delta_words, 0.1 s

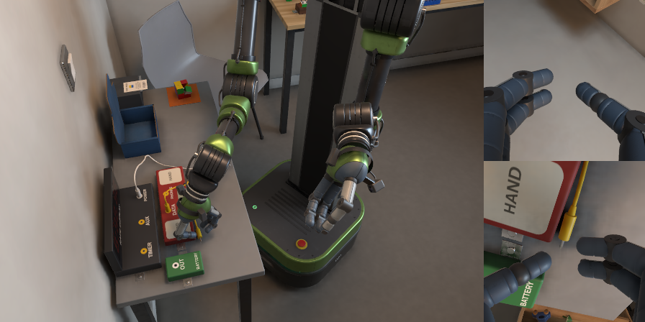R -132 946 611, 4 100 -5, 78 0 63, 22, tips 0 -20 129, 12 19 131, -12 19 131. L 132 616 416, -47 49 -74, 28 -71 -64, 23, tips 0 20 145, 12 -19 147, -12 -19 147. Base. Camera 979, -1 73 68, 100 2 0

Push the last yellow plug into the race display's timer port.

R right 4 down 22 near 4 ccw 1 tipright 1 close 1t500500500i500500500m500501500 L right 0t500500500i500500499m500500499 B500500500
